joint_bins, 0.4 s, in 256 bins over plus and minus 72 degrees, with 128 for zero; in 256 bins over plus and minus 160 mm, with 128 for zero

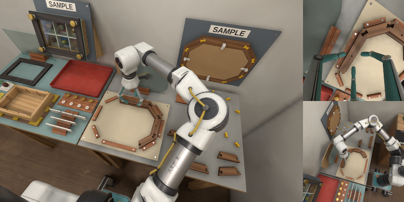R joints 136 25 -115 87 -61 82 53, 595 -35 905, 0 0 -100, -100 0 0, 57, tips 0 -35 200, 30 17 199, -30 18 200. Torso joints 170. Base. Camera 186 -238 1583, 53 13 -84, 25 -97 1

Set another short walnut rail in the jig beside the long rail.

131 132 129 131 128 130 125 71 128 133 128 124 126 129 132 126 128 128 128 128 128
